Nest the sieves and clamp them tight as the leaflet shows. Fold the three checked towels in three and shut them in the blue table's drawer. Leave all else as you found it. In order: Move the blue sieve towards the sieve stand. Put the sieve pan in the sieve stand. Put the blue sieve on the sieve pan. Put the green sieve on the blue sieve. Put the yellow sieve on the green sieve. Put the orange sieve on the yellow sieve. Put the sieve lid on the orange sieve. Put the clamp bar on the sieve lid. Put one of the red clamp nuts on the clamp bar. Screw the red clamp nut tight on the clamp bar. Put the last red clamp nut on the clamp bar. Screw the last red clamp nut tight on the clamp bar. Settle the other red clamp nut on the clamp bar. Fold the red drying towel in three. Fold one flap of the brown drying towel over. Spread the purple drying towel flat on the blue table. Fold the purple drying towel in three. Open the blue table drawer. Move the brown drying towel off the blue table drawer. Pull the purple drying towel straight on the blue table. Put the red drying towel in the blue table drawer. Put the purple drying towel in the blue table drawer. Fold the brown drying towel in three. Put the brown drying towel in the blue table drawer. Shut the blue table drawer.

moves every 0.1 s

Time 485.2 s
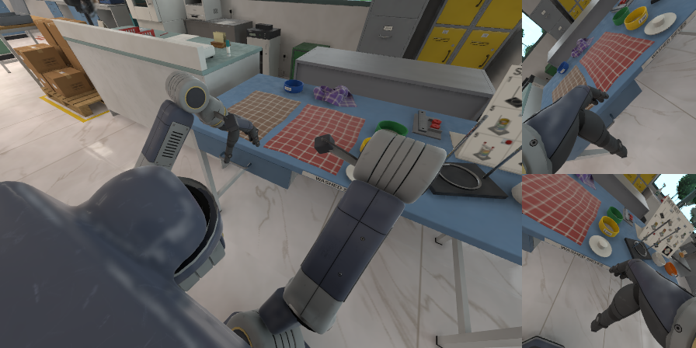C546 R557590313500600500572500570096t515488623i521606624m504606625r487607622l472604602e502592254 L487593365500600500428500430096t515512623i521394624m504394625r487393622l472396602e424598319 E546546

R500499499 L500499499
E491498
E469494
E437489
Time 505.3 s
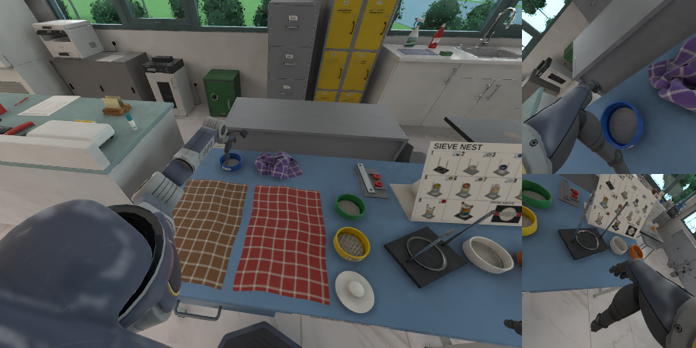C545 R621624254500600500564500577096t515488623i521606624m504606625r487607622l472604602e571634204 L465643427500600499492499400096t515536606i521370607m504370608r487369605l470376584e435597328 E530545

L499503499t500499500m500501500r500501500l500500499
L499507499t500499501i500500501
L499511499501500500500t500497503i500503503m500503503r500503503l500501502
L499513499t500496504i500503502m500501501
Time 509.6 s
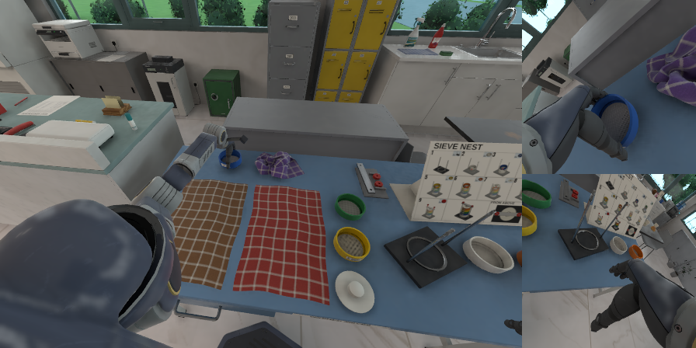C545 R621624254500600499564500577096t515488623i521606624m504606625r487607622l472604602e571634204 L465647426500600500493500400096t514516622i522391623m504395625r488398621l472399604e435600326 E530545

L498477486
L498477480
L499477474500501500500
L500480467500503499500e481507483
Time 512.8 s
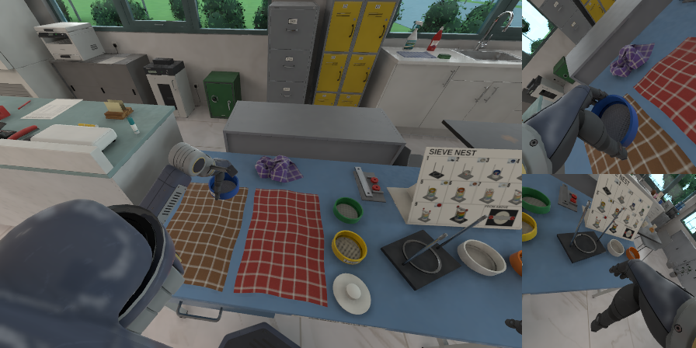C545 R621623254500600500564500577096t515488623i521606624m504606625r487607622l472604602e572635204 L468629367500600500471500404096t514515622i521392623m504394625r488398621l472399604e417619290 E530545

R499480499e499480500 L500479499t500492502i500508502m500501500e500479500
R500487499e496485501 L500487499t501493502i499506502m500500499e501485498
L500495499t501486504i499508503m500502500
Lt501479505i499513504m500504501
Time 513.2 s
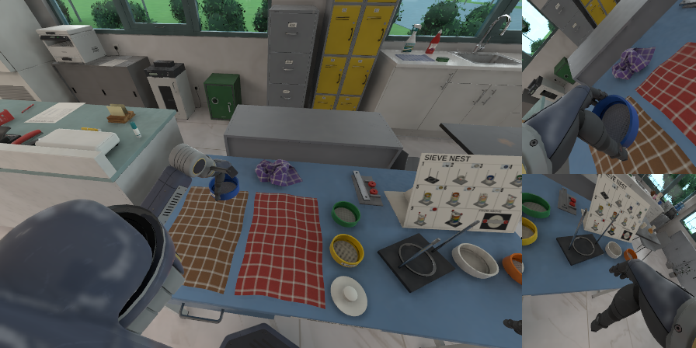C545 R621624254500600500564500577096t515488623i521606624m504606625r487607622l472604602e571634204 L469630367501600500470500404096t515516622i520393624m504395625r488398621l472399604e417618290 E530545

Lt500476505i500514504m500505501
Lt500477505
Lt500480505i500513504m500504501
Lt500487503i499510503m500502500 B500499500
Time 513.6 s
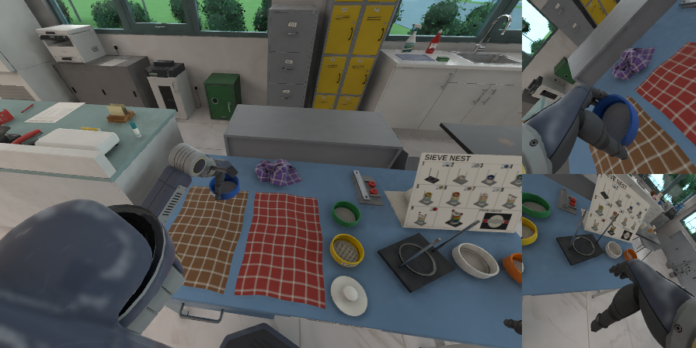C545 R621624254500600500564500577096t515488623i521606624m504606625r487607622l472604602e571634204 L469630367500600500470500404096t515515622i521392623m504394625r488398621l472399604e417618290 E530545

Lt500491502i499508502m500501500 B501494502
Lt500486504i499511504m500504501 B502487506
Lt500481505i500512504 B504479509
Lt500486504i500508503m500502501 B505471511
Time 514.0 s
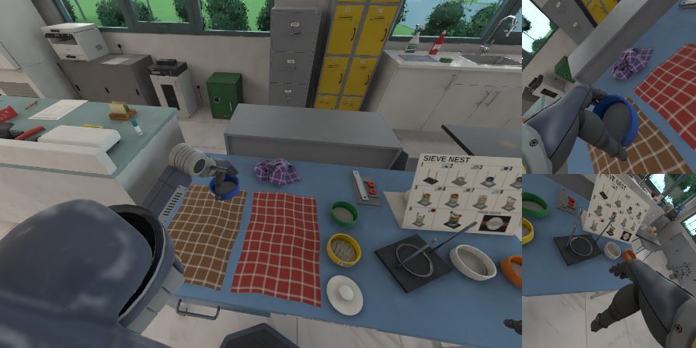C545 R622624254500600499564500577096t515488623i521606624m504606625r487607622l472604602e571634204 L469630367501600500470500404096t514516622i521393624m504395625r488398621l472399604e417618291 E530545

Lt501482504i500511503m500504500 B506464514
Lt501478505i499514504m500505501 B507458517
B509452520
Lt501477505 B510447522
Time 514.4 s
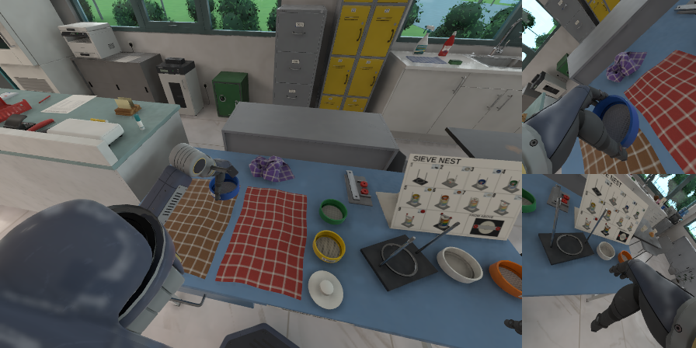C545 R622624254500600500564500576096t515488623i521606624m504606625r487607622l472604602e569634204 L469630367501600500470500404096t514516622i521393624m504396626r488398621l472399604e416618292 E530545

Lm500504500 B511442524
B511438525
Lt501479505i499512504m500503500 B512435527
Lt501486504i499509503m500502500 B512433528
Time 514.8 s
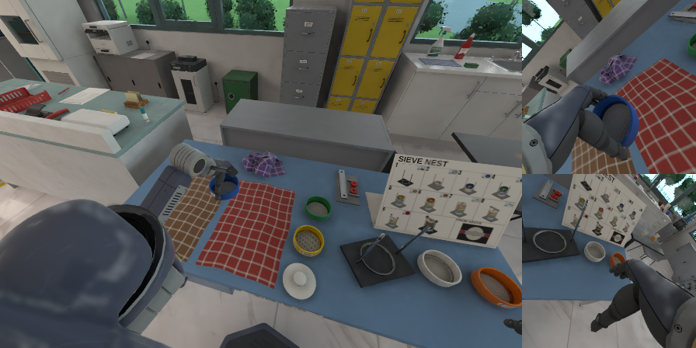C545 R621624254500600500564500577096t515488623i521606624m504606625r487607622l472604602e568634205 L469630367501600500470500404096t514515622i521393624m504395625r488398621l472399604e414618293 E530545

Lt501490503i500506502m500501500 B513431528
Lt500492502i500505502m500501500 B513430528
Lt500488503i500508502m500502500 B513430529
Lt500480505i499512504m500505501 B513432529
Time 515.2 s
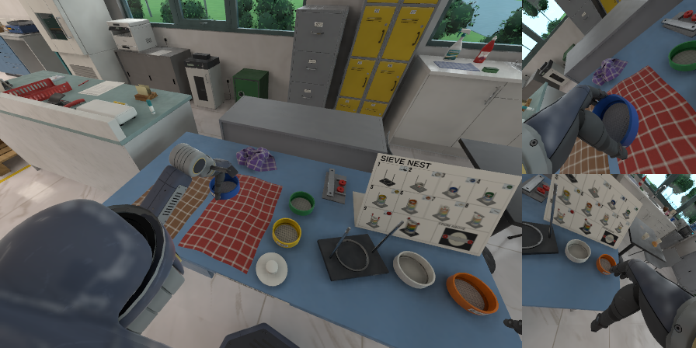C545 R621624254500600500564500577096t515488623i521606624m504606625r487607622l472604602e571634204 L469630367501600500470500404096t515514622i521392623m504394625r488398621l472399604e417618290 E530545

Lt500485504i499511503m500504501 B513434527
Lt500491503i500508503m500502501 B512436526
Lt500494502i500507502m500502500 B511439525
Lt500492502m500503500 B511443523
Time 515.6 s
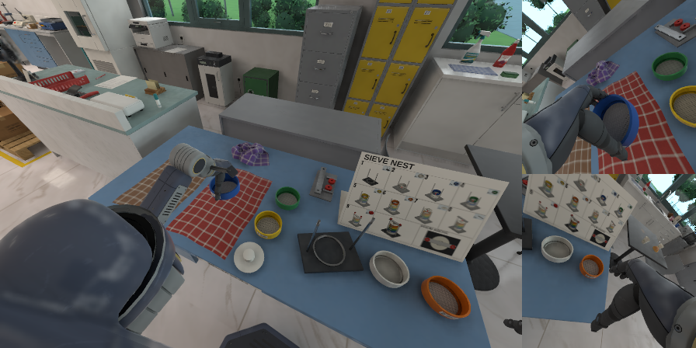C545 R621624254500600500564500577096t515488623i521606624m504606625r487607622l472604602e568634205 L468630367500600500470500404096t515516622i521393624m504394625r488398621l472399604e414618292 E530545

Lt500485504i499510503m500505500 B510449521
Lt500477505i499512504m500507501 B508454519
Li500513504 B506460516
Li500515504m500507501r500501500l500501500 B506467514
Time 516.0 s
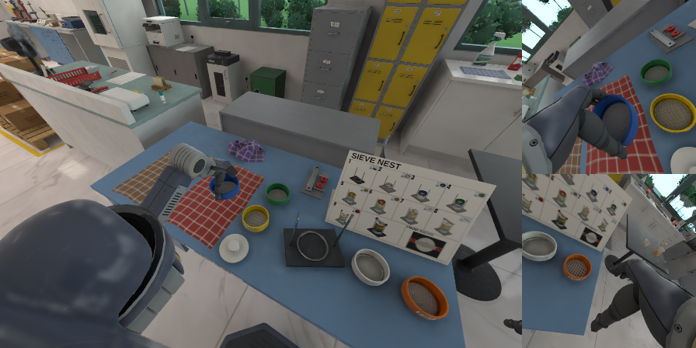C545 R621624254500600500564500577096t515488623i521606624m504606625r487607622l472604602e569634205 L468630367500600500470500404096t515514622i521392623m504394625r488398621l472399604e415618291 E530545

Lt500481504i500514504m501506501 B505475511
Lt500487503i499510503m501504501 B503482508
Lt500491503i499508503m500503501 B501489504
Lt500494502i499506502m500501500
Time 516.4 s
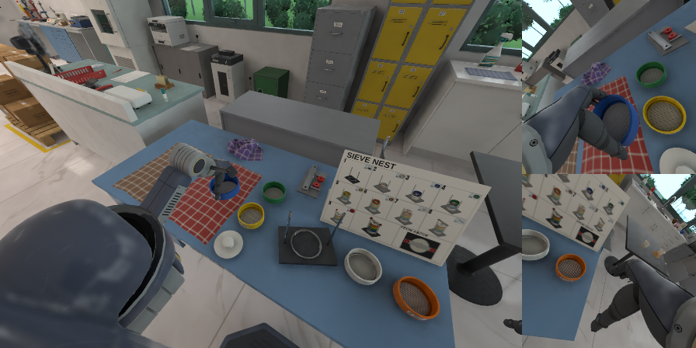C545 R621624254500600500564500577096t515488623i521606624m504606625r487607622l472604602e570634204 L468630367500600500470500404096t514516622i521393624m504395625r488399621l472400604e416618290 E530545

Lm500502500
Lt500485504i500508502m500503500
Lt500477506i500512504m500505501
Lt501475506i499513504m500505501
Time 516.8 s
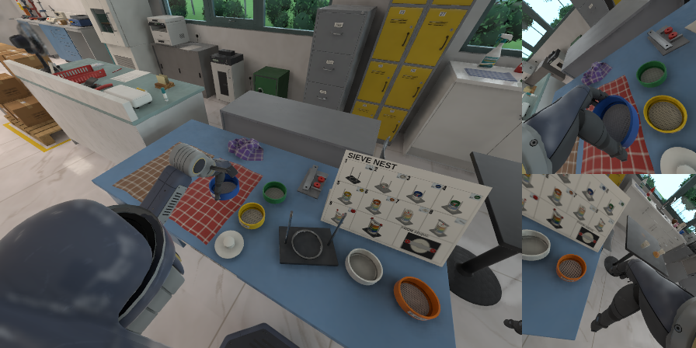C545 R621624254500600500564500577096t515488623i521606624m504606625r487607622l472604602e572634204 L469630367501600500470500404096t514516622i521393624m504395625r488399621l472400604e417618290 E530545

hold
Lm500507501
hold
hold
E496500
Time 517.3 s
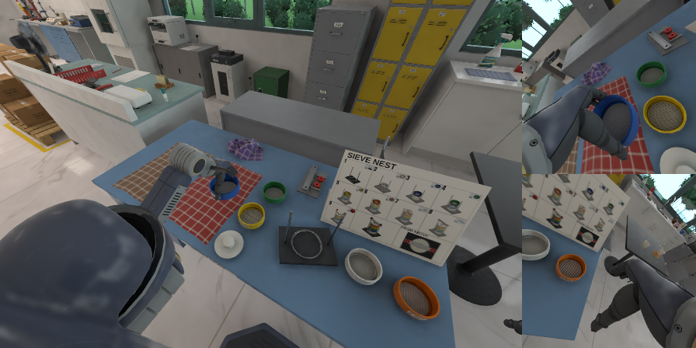C545 R621624254500600500564500577096t515488623i521606624m504606625r487607622l472604602e571634204 L469630367500600500470500404096t515515622i520393624m504395626r488399621l472400604e417618290 E530545

E476500
E446500
E417500
E402500
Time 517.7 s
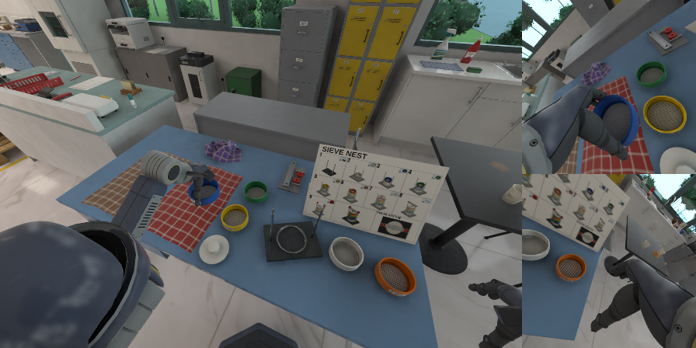C545 R617624270500600500554500584096t515488623i521606624m504606625r487607622l472604602e574634213 L451630361500600500483500401096t515515622i520393624m504395626r488399621l472400604e410618279 E522545

E408500
E435500
hold
Lt500477505i500514504
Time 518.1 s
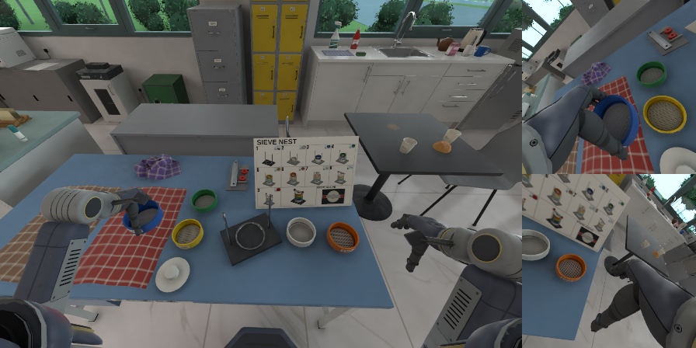C545 R595624309500600500519500598096t515488623i521606624m504606625r487607622l472604602e576634241 L407630334500600500520500402096t515515622i520393624m504395626r488399621l472400604e399618242 E501545

hold
hold
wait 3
Rt500498500i500503499m500501500
Rt500492496i500510495m500506497r500503499l500501499 Lt500479505r500502501
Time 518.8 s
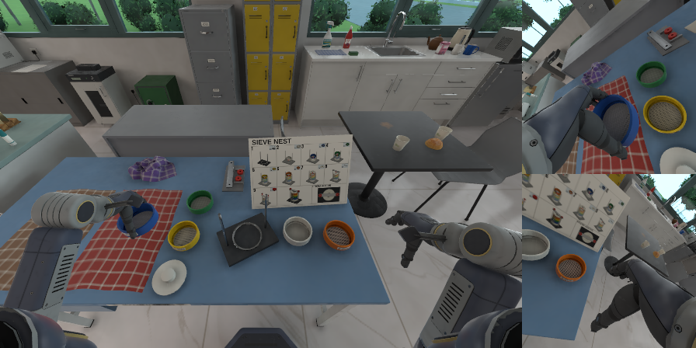C545 R594624311500600500518500598096t515488623i521606624m504606625r487607622l472604602e576634243 L405630332500600500522500402096t514514622i521393624m504395626r488399621l472400604e399618240 E500545

Rt499485491i500518489m500514491r500509495l499506496
Rt501481487i500519487m500516489r500518488l498513490
Rt501484488i500516488m500516488r500519486l498516486 Lr500503501
Rt502491492i500509491m500511491l498514486
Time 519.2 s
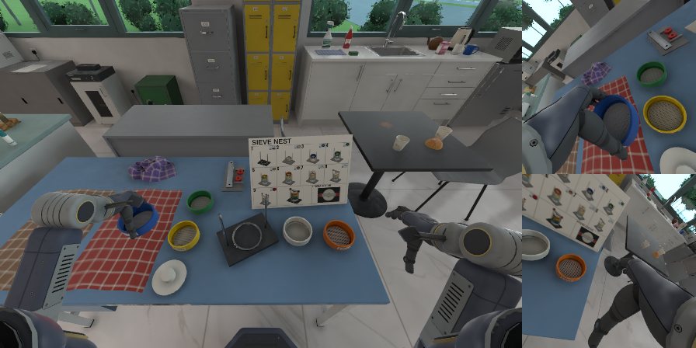C545 R594624311500600500518500598096t515470612i521624614m504622615r487621613l471613596e576634243 L405630332500600500522500402096t515515622i521393624m504395626r488399622l472400604e399618240 E500545

Rt499496496i500504495r500507494l499509490
hold
Rl499504496
R497501501500499500500l499503496
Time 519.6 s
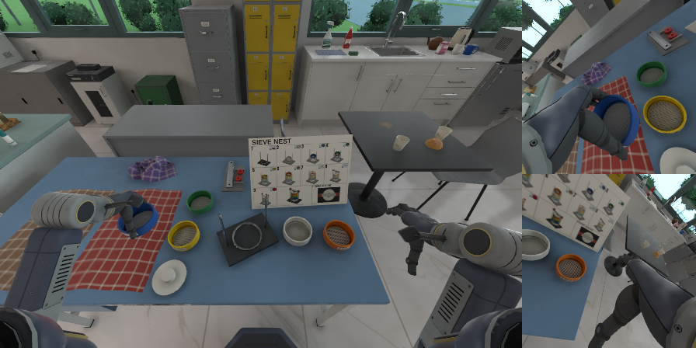C545 R594624311500600500518500598096t515464606i521630607m504630608r487631605l470623586e576634243 L405630332500600500522500402096t515515622i521393624m504395626r488400622l472400604e399618240 E500545

R493503503500498500500
R485506507500495500500
R476509512500493500500
R468513517500491500500
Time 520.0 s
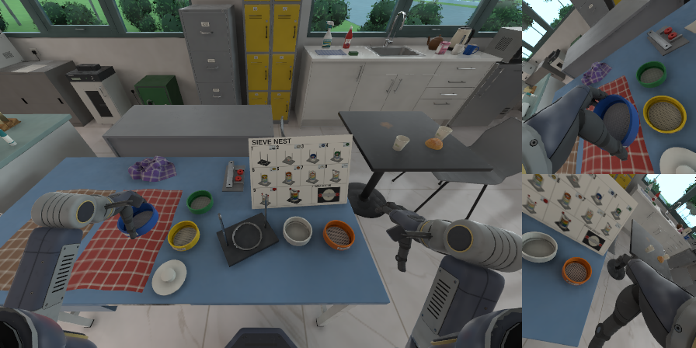C545 R589626314500600499512500599096t515464606i521630607m504630608r487631605l469625583e573635243 L405630333500600500522500402096t515515622i521393624m504395626r488400622l472400604e399618240 E500545

R463515519501489500500
R461515520501488500500
R460515520500488500500
R460516520500488501500
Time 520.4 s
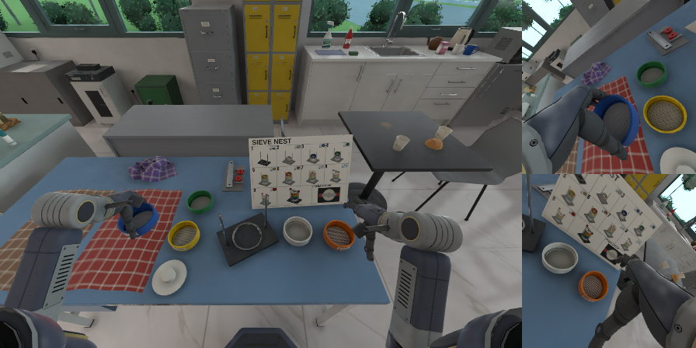C545 R570633324501600499494501600096t515464606i521630607m504630608r487631605l469625583e568636244 L405630332500600500522500402096t515515622i521393624m504395626r488400622l472400604e399618240 E500545

R461516520501488501500i500499500
R462516520501488500500e507498506
R461516520501489500500t500502501i500497502m500498501r500498502l501499502 Lt499479505i499513504r500502500
R463518519500490501500t500502502i500499501m500499501r500497502l501498503
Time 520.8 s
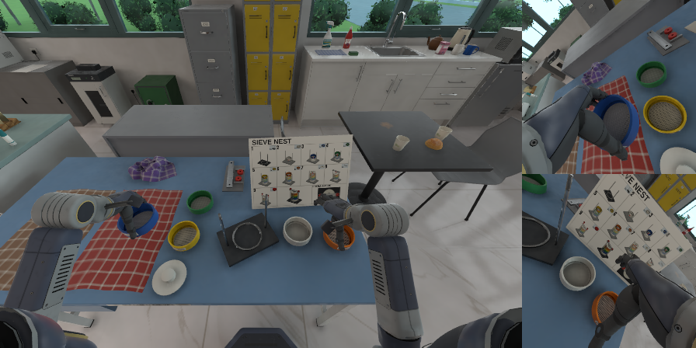C545 R553641333501600500476500597096t515464606i521628608m504630609r487630605l469625583e571635247 L405630332500600500522500402096t515515622i521393624m504395626r487400622l472400604e399618240 E500545

R464521518500491501500t500500501
R469523516501494501500t500503504i500496504m500496504r500495504l501496505
R474523512501497500500t500504504m500495504l501496505
R482519508501499500500t500505504i500495504m500495504r500496504
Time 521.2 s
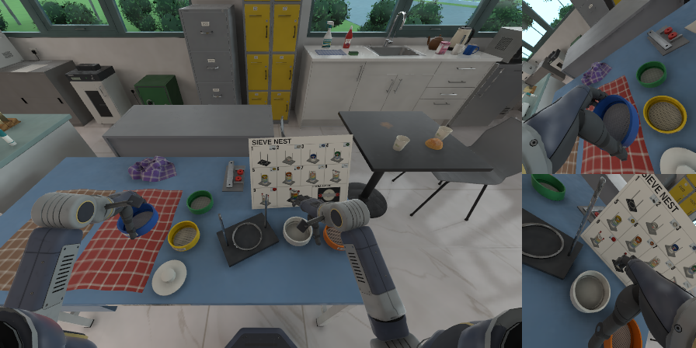C545 R539651340500600499466501594096t515467611i521625612m504626612r487625609l471620589e572634251 L405630332500600500522500402096t514515622i521393624m504395626r487400622l472400604e399618240 E500545

R490513505t500504503i500499501m500499501
R496506502t500506503i500496502m500498501
Rt500501500i500499501m500498501
Rt500502501i500496502
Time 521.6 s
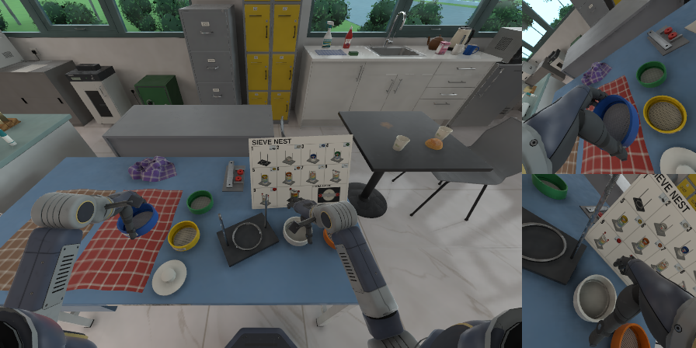C545 R536655342500600500466500594096t515473614i521621614m504623614r487623611l471619590e571635251 L405630332500600500522500402096t514515622i521393624m504395626r487400622l472400604e399618240 E500545

Rt500496498i500501500m500500501
R501500499t500499500i500499501
Rt500507504i500496502m500497501
Rt500501500i500501499m500499500
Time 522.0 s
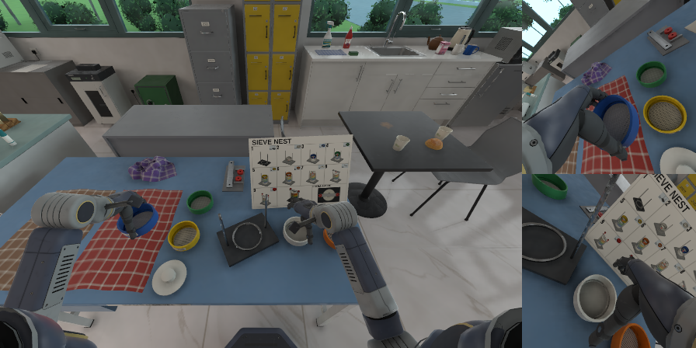C545 R536655342500600500466500594096t515473614i521619615m504622615r487623611l471619590e571635251 L405630332500600500522500402096t514515622i521393624m504395626r487400622l472400604e399618240 E500545

R501502499
R501506499t500497498i500502499m500501500r500499500l501499501
R501510499500499501500
R501514499t501502501i500499501m500500501r500497502l501497503
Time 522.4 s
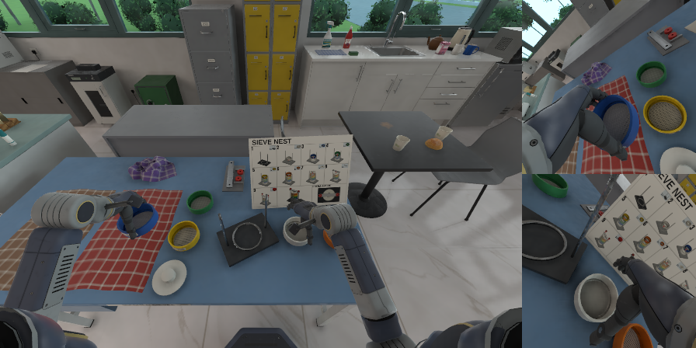C545 R536657342500600500466500594096t514473614i521621614m504622615r488622612l471618591e570635250 L405630332500600500522500402096t514515622i521393624m504395626r487400622l472400604e399618240 E500545

R502517499t501506503i500497501m500498500
R502517499t501503502i500496503m500495503r500496503l500496504
R501515499t501503502m500495503r500496503
R501511499i500497502m500497503l500497502
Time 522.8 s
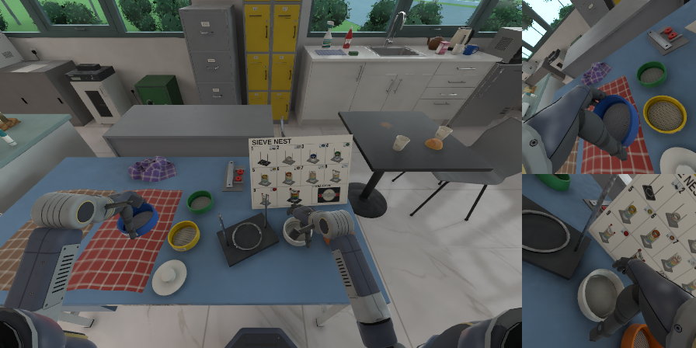C545 R536664342499600500465500594096t515477616i521618617m504618618r488618615l472614595e566636246 L405630332500600500522500402096t514515622i520393624m504395626r487400622l472400604e399618240 E500545

R501508499t500501501i500497502m500498502
R501504499t500502502i500498501m501500500r500499501
Rt500497499i500501500m500500501
Rt500500499i500500501m500499501
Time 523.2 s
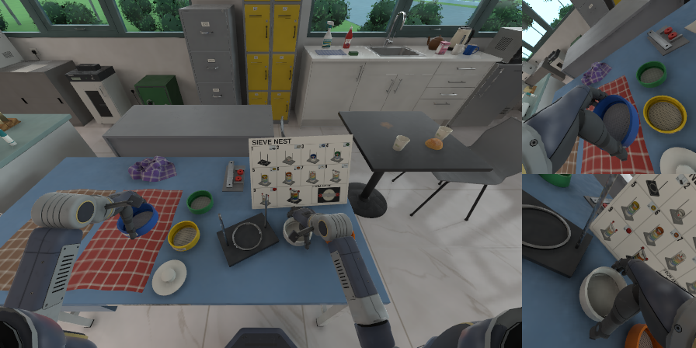C545 R536667342500600500465500594096t515478618i521615618m504617619r488616616l472612596e565636245 L405630332500600500522500402096t514515622i521393624m504395626r487400622l472400604e399618240 E500545

Rt500507503i500496502m500497501
Rt499500500i500499501m500499500
Rt500505503i500494503m500494503r500494503l500495504
Rt500508504i500490505m500489505r500488505l500490507
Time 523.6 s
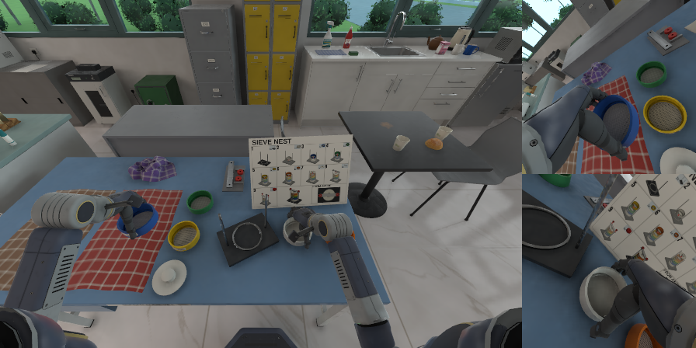C545 R536667342500600500465500594096t515481619i521614620m504614620r488616617l472612596e565636245 L405630332500600500522500402096t514515622i521393624m504395626r487400622l472400604e399618240 E500545

Ri500494503l500494505
Rt500503502i500502499m500497502r500497502l500496503
Rt500500499i500499500m500498501r500496501l500497502
Rt500508502i500494502m500495501r500495500l500495503
